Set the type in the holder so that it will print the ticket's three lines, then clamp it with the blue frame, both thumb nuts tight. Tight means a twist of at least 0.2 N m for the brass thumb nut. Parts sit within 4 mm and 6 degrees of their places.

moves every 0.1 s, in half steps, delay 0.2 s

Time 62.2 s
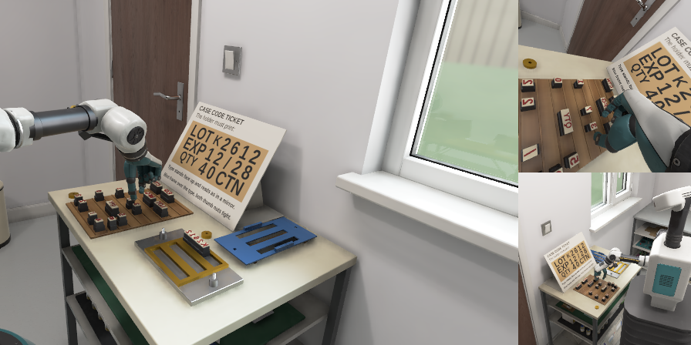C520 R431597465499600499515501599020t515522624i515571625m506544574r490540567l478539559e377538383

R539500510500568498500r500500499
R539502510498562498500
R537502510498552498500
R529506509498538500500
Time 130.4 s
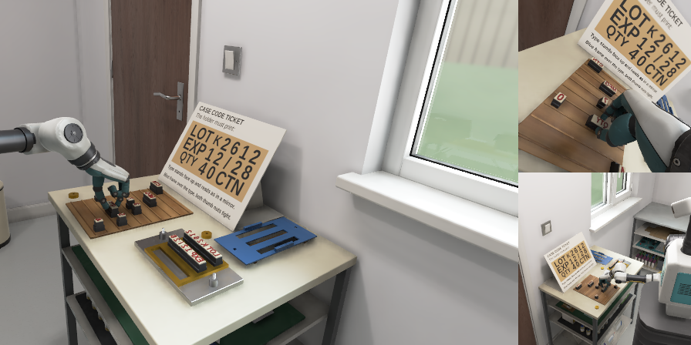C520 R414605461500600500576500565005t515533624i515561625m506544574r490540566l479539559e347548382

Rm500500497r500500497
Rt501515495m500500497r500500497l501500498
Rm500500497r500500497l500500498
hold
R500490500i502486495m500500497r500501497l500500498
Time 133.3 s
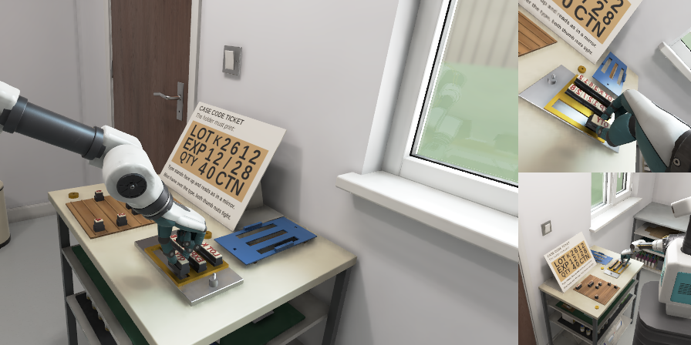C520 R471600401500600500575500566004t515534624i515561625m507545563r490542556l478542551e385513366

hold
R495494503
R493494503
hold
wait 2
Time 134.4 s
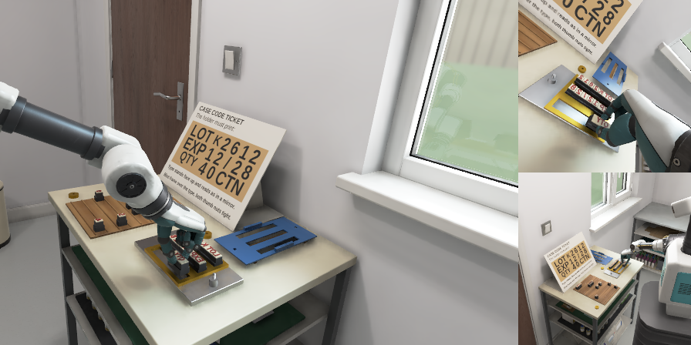C520 R471600401500600500575500566004t515534624i515561625m507545563r490542556l478542551e385513366

R496508501
R495506503
R498504502498498500500
R498502500
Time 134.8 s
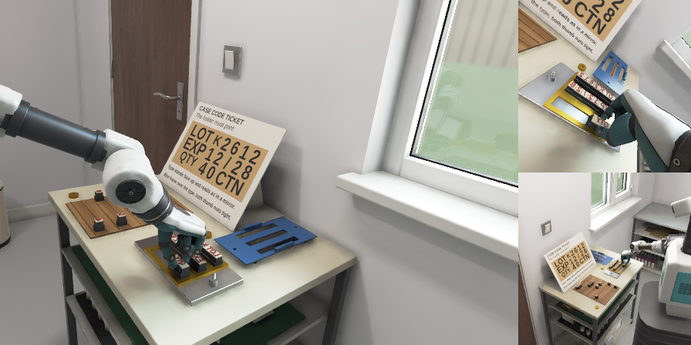C520 R471602401500600500575500566004t515534624i515561625m507545563r490542556l478542551e385514368

hold
hold
hold
Rt501508498i501493498
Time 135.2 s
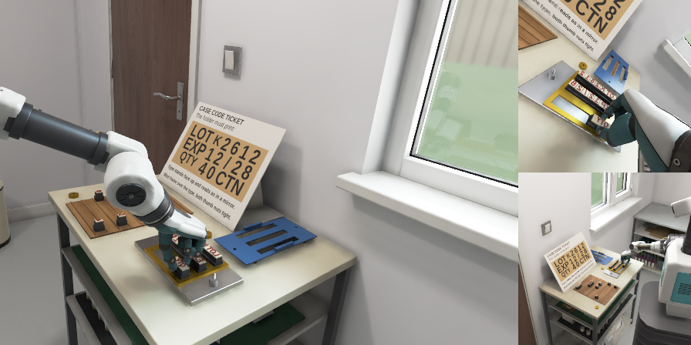C520 R471603401500600500574500567004t515534624i515561625m507545563r490542556l478542551e385516370

Rt500499500i500499500
R498492502t500498500i500502500
R498488502t500496500i500504500
R496478501t500489500i500510500m500500502r500499502l500499501
R491466503i500510500m500497504r501497503l500500503
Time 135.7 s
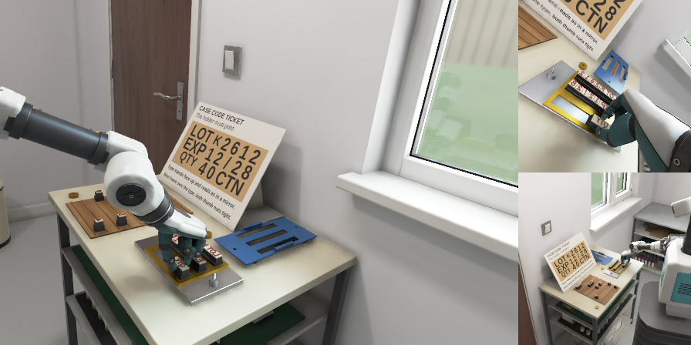C520 R472603401500600500574500567007t515532625i515563626m507545563r490542556l478542551e385516370

R471460517t500493500i500506500m500499506r500499506l500499503
R443462537m500500506l501498506
R418478555m499500506r500500503
R407490562m499500505r500500502l500500503
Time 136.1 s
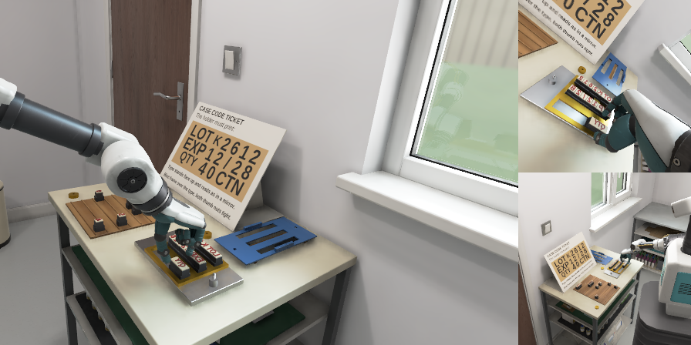C520 R469598402500600499574501567020t515522625i515572625m507543568r490540560l478541554e385511364

R404498567502502500500m500500504r500500502l500500502
R402498567r500500502
R404498567r500500502
R402498563r500500502l501500501
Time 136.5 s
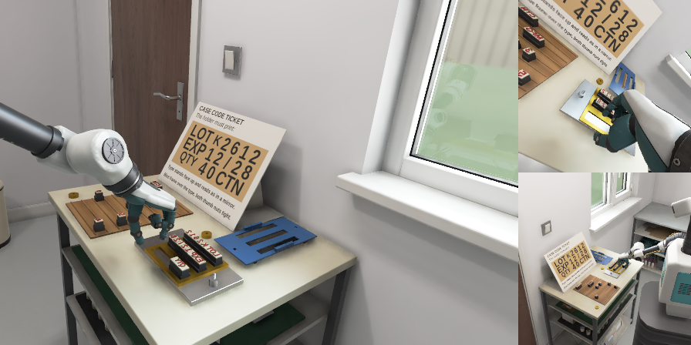C520 R452597414500600499574500567021t515522625i515572625m506543573r490540564l478539559e382506354

R404498563
R404498565
R410500564500502500500
R415500559
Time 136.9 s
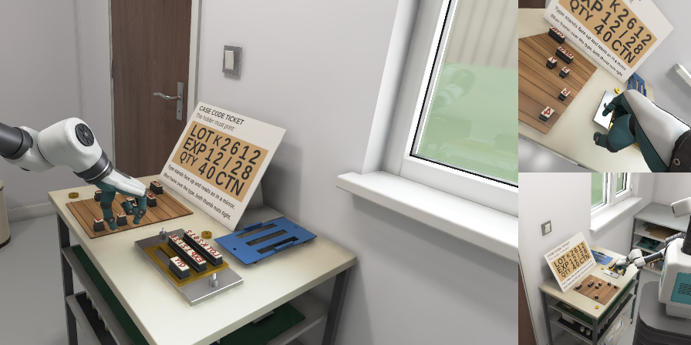C520 R434597426500600500575500566021t515522625i515572625m507544574r490540566l479539560e375511351

R427502551
R441502541
R463508528
R479512515
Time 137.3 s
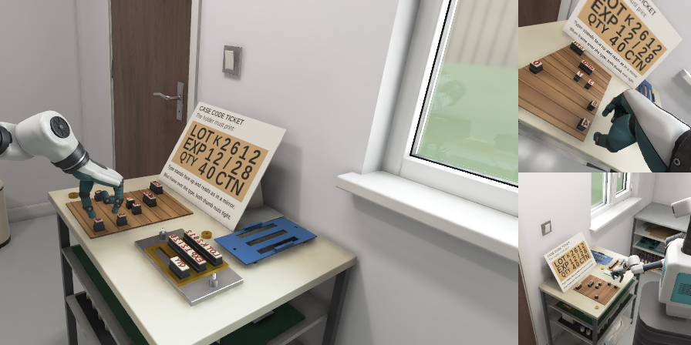C520 R419597437501600500575500566021t515522625i515572625m507544574r490540566l479539560e363525353

R493510507
hold
hold
hold
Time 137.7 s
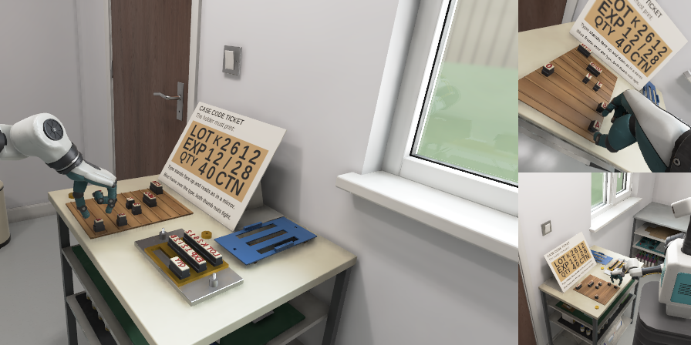C520 R415599439500600500575500566021t515522625i515572625m507544574r490540566l479539560e357531356

R498498502
R498500502t500505500i500495500
R500514502t500513500i500488500
R502530500t500512500i500488500
R502532500t500505499i500496499
R500520500t500502500i500497500
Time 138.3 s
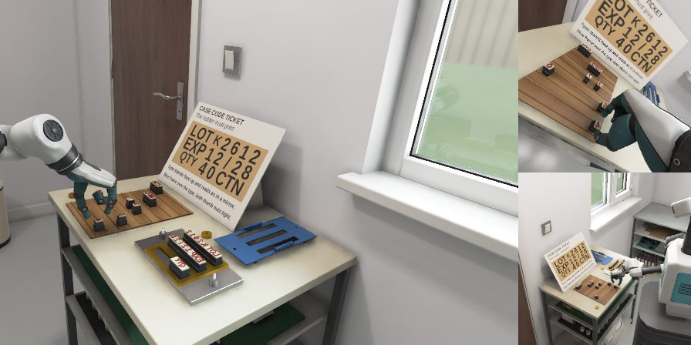C520 R415600439500600500575500566014t515527625i515567626m507544574r490540566l479539560e356532356

Rt500504499i501495499
Rt501509498i502489498m500500497r500500498l500500498
Rt501510497i502489497r500500497
Rt501512496i501488496m500500497l501500497
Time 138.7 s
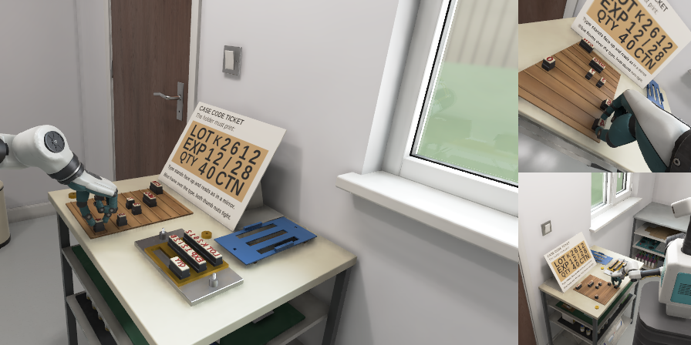C520 R415605439500600500575500566006t515532625i515561626m507544574r490540566l479539560e354535359

Rt501514496i501487496m500500497r500500497
Rt501513496m500500497r500500497l501501497
Ri502488496m500500497
Rt502511497i502489496m500500497r500500497l500500498
